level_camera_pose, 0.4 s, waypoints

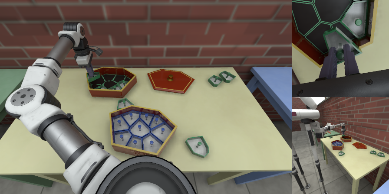R -298 464 565, 1 100 0, 10 -1 -100, 14. Base. Head 0 50. Camera 583, 0 76 65, 100 0 0
R426616391501600500510499400014 B500500500 E500500

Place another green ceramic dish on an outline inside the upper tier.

R425624391501600500510499400000
